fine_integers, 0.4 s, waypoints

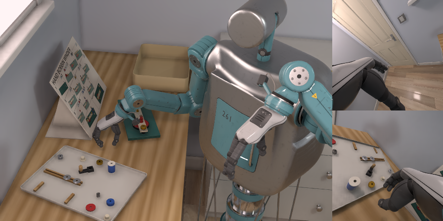R 327 -445 74, 0 0 -100, 82 -58 0, 33, tips 15 23 124, 24 71 125, 6 71 125. L 426 266 504, 0 0 -100, -100 0 0, 96, tips 15 12 123, 21 -106 124, 4 -106 125. Base. Camera 1133 766 1188, -56 -62 -55, -76 65 5
32654,-44539,7443,-27867,-14444,38,3293,1480,2283,12414,2422,7076,12501,625,7076,12513,42577,26640,50367,22210,-22207,1,9600,1516,1199,12309,2119,-10567,12424,408,-10620,12530,0,0,0

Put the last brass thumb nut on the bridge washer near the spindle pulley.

36955,-43635,4144,-28249,-13775,-49,3274,1493,2262,12414,2420,7082,12499,622,7083,12510,42570,26651,50366,22205,-22205,4,9600,1516,1199,12309,2119,-10567,12424,408,-10620,12530,-1,-1,1
